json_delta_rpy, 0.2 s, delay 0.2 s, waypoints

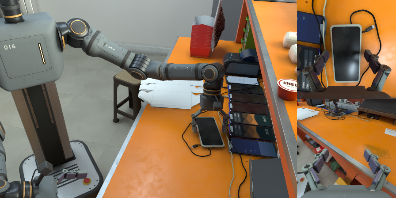R 639 44 51, 12 92 -37, 99 -13 0, 100. L 591 531 15, 26 -15 -95, -49 -87 0, 100. Camera 1100 -26 650, -72 41 -56, 50 87 0

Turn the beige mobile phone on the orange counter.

{"right": {"position": {"x": -0.2, "y": 0.2, "z": -0.2}, "rotation": {"roll": -0.3, "pitch": -0.6, "yaw": 0.1}}, "left": {"position": {"x": -0.6, "y": -0.2, "z": -0.6}, "rotation": {"roll": 0.1, "pitch": -0.6, "yaw": 0.0}, "grip": 0.57}}
